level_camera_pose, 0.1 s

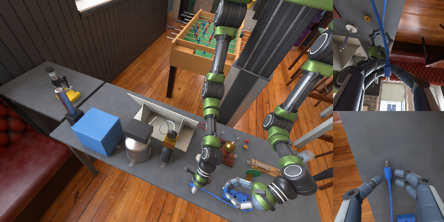R 227 833 216, 0 100 1, 42 -1 91, 26, tips 0 -22 146, 12 21 146, -12 21 146. L 311 636 142, -69 68 26, -34 1 -94, 8, tips 0 12 144, 12 -13 146, -12 -14 146. Base. Camera 862, 7 76 65, 100 -10 0
R557708304500600501542499591026t500500500i500500500m500500500 L578659285431568526466501406008t500500500i500500500m500500500 B500500500

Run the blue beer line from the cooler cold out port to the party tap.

R557711304499600501542499591026i500501500 L578659285431568526466501406000t500481490i500515493m500515494
